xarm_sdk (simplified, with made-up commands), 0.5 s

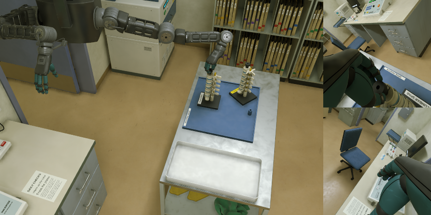R 592 72 590, 3 2 -100, 99 -12 3, 96, tips 15 -12 123, 21 106 124, 4 106 125, -13 107 122. L 77 836 286, 0 0 -100, -79 61 0, 22, tips 15 -28 124, 23 -66 125, 6 -65 125, -10 -42 56. Base. Camera 1668 710 1604, -68 -8 -72, -9 100 -2
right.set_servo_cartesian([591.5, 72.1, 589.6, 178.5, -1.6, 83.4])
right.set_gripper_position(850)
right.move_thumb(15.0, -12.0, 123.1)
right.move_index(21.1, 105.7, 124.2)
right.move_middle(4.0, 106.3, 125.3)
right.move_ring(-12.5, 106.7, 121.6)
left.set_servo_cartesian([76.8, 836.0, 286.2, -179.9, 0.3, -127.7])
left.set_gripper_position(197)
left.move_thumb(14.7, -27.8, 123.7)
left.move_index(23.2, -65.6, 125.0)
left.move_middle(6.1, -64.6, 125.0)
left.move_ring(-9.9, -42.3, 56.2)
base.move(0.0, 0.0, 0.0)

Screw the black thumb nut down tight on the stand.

right.set_servo_cartesian([591.4, 72.2, 589.5, 178.5, -1.6, 83.4])
right.move_thumb(14.9, -12.0, 123.1)
left.set_servo_cartesian([75.8, 836.7, 288.7, -179.7, -0.1, -113.1])
left.set_gripper_position(239)
left.move_thumb(14.4, -24.6, 123.9)
left.move_index(22.8, -68.9, 125.1)
left.move_middle(6.1, -67.9, 125.5)
left.move_ring(-9.9, -41.5, 56.1)
base.move(-0.1, 0.0, 0.0)
